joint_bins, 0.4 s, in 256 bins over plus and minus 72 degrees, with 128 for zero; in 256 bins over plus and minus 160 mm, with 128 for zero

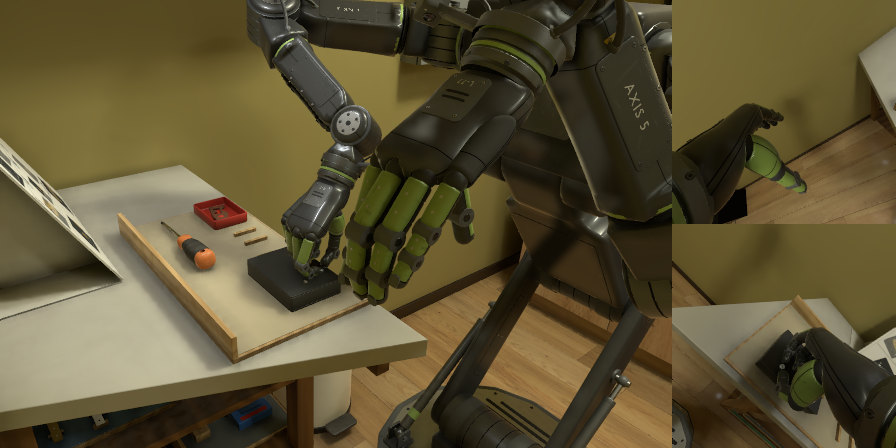R joints 99 37 -125 127 -145 61 -82, 415 -100 33, 0 0 -100, 97 24 0, 3, tips 17 34 106, 20 61 108, 7 43 70, -10 42 61, -22 40 55. L joints 63 23 -18 98 31 -115 22, 558 226 265, 0 0 -100, -100 0 0, 96, tips 15 12 123, 21 -106 124, 4 -106 125, -13 -107 122, -28 -104 102. Torso joints 401. Base. Camera 833 482 470, -55 -71 -44, -80 60 2

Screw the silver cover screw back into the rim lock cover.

143 132 110 114 155 67 51 10 129 128 128 128 128 128 128 128 129 128 128 129 128 128 129 128 128 128 128 128 128 128 255 128 128 128 128 128 128 128 128 128 128 128 128 128 128 128 127 128 128 128
